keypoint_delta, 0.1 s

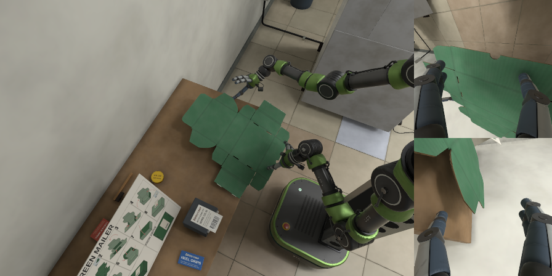R 131 1147 915, -86 0 -51, 0 -100 0, 126, tips 0 -75 146, 12 74 147, -12 74 147. L 332 1222 566, -15 84 52, -61 33 -71, 126, tips 0 75 145, 12 -74 147, -12 -74 147. Base. Camera 2043, -1 88 48, 100 1 0

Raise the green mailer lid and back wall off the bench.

R491499487500498497505498496i500500500m500500500 L499501500504498504499500497t500500501i500500500m500500500 B500500500
